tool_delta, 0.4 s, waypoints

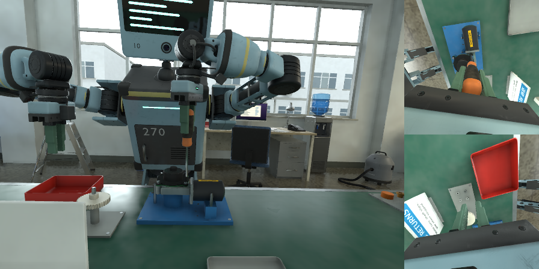R -385 131 535, 0 100 -1, -3 1 100, 19. L -37 67 551, 1 100 1, -31 1 -95, 29. Base. Camera 318, 1 15 99, 100 -4 0

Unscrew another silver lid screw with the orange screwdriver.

R500500500 L498500500500500609471 B500500500
